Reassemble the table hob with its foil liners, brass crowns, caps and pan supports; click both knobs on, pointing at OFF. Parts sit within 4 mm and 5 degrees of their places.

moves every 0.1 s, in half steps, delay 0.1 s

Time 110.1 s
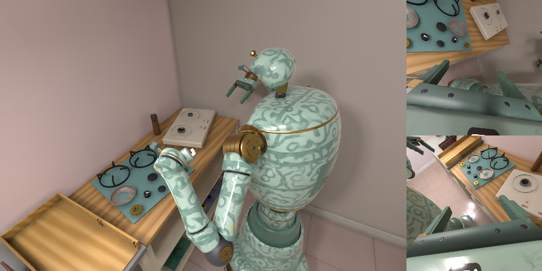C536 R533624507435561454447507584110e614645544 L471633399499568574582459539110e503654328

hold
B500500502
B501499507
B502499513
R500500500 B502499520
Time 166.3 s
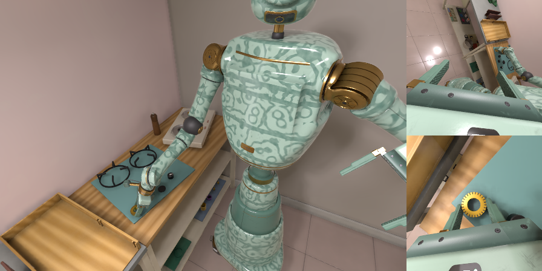C536 R412703396453587487471499596052e481627455 L580594323427568498460459582110e661599365

R500500500500500500490
R500500500500500500490
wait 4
R500486500
R500468500
R501444502e517510514
R502422506e521512516
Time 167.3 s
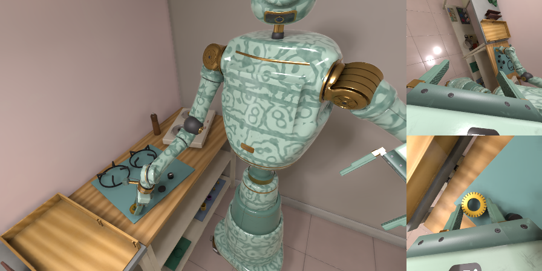C536 R412698396453587487471499596052e481628456 L579594323427568498460459582110e661599365

R508416525500506500500
R515424547500512500500
R523452575500520500500
R529480595500524500500
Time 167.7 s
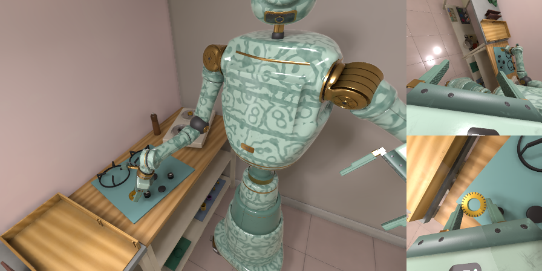C536 R415681403452587489477500597052e487631462 L579594323427568498460459582110e661599365

R533494603500526500500e560516554
R533500605500528500500e562510550
R534502607502528499500e561506551
R534502607503528500500
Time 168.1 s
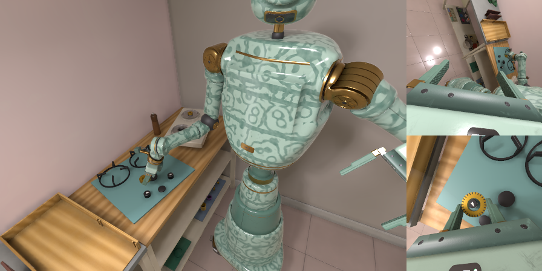C536 R422680425451587498496500600052e500634474 L580594323427568498460459582110e661599365

R534502607501528502500
R534500607500528500500
R534500607502528499500
R534502607502528499500e554488541
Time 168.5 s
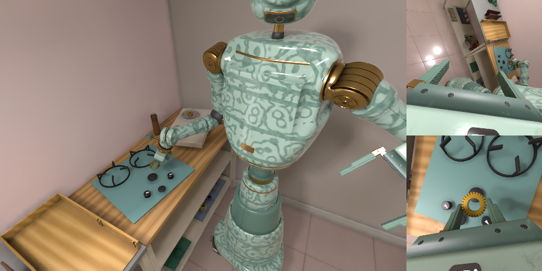C536 R429680448452587508517500599052e512634486 L580594323427568498460459582110e661599365

R533502605500526500500e556484539
R533500605501526502500
R534500607503526500500
R534500604500528500500
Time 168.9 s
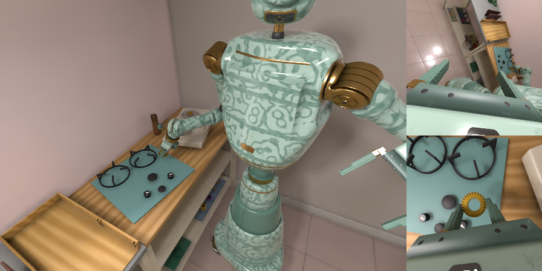C536 R437680472454587518536500593052e524630495 L580594323427568498460459582110e661599365

R534500604500528500500
R534500604502526499500
R534500604500526500500e537476526
R533500605500526500500e536476522
